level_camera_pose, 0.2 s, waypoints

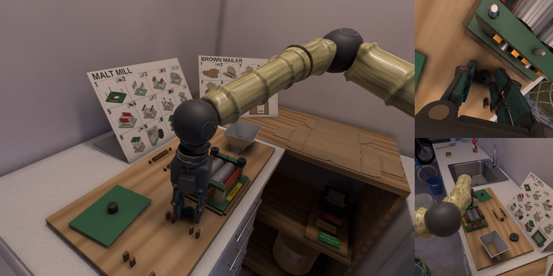R -7 414 376, 0 100 -1, 98 0 -20, 36. Base. Camera 1363, 4 50 87, 100 -9 0
R498603344500600499598500480036 B500500500

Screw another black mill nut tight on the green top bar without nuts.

R498604344500600499598500480000
